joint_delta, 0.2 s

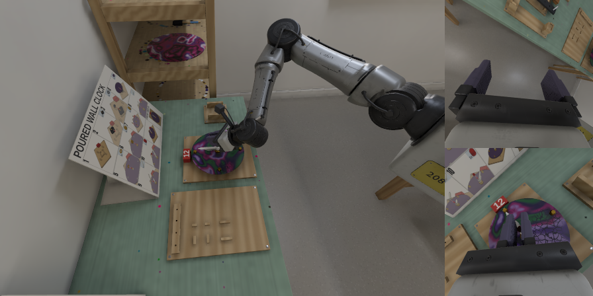R joints 9 98 -35 125 29 -84 -62, 369 -599 96, 30 -75 -59, -93 -37 0, 11. L joints 70 52 -44 127 81 -89 -129, 466 191 274, 43 -40 -81, -35 -90 25, 94. Torso joints 338. Base. Camera 659 -209 659, -40 -47 -79, -76 64 1

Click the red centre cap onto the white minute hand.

R491534468528478550523489 L501499500500500499500500 B500500500
